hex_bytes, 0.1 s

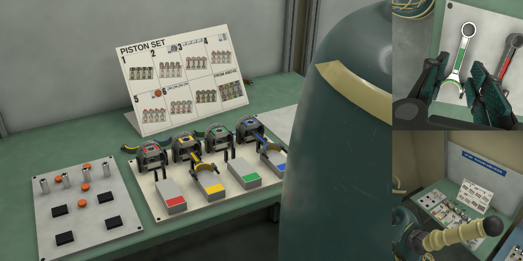R 382 610 932, 0 100 0, -32 0 95, 38. Base. Camera 675, -3 52 85, 100 5 0

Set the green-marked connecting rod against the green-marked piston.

800800800800800800A96800800800
